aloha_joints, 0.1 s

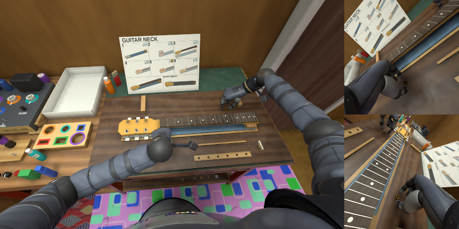R joints 43 47 -41 58 96 -77 -84, 558 -371 887, 0 0 -100, 23 97 0, 11, tips 15 28 124, 15 65 125, 7 43 74, -10 40 66, -22 39 60. L joints 30 15 -73 114 -1 -94 68, 399 -31 887, 0 0 -100, -99 11 0, 11, tips 15 -28 124, 15 -66 125, 6 -44 74, -10 -41 66, -21 -39 59. Torso joints 789. Base. Head -9 54. Camera 122 -12 1492, 58 -9 -81, -16 -99 0
[0.521, 0.263, -1.271, 1.982, -0.021, -1.634, 1.189, 0.12, 0.015, -0.028, 0.124, 0.015, -0.066, 0.125, 0.006, -0.044, 0.074, -0.010, -0.041, 0.066, -0.021, -0.039, 0.059, 0.753, 0.820, -0.715, 1.016, 1.679, -1.336, -1.465, 0.12, 0.015, 0.028, 0.124, 0.015, 0.065, 0.125, 0.007, 0.043, 0.074, -0.010, 0.040, 0.066, -0.022, 0.039, 0.060, 0.789, 0.000, 0.000, 0.000, -0.157, 0.943]

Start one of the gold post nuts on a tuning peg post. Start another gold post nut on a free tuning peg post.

[0.512, 0.267, -1.277, 1.965, -0.030, -1.607, 1.191, 0.08, 0.015, -0.032, 0.124, 0.015, -0.062, 0.125, 0.006, -0.044, 0.075, -0.010, -0.040, 0.065, -0.021, -0.039, 0.059, 0.744, 0.810, -0.715, 1.003, 1.676, -1.327, -1.479, 0.08, 0.015, 0.032, 0.124, 0.015, 0.061, 0.125, 0.007, 0.043, 0.074, -0.010, 0.040, 0.065, -0.021, 0.039, 0.060, 0.789, 0.000, 0.000, 0.000, -0.156, 0.943]
